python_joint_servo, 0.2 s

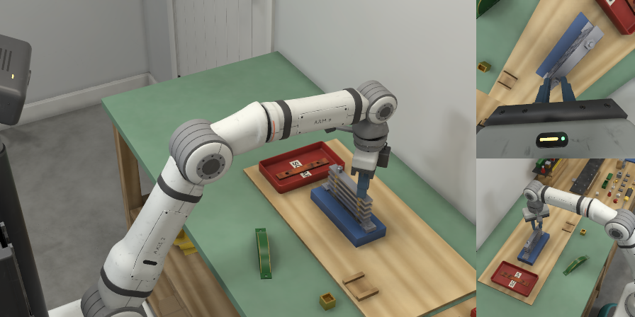R joints 3 25 70 0 85 43, 635 -28 130, 0 0 -100, 71 70 0, 21. Torso joints 294. Base. Camera -149 -980 1154, 36 70 -62, 89 -46 -1
arm.servo_j([0.049, 0.440, 1.224, 0.001, 1.482, 0.746])
arm.gripper.move(0.021)
torso.move(0.294)
base.move(0.000, 0.000, 0.000)

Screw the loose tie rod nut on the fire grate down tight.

arm.servo_j([0.047, 0.438, 1.226, -0.001, 1.480, 0.214])
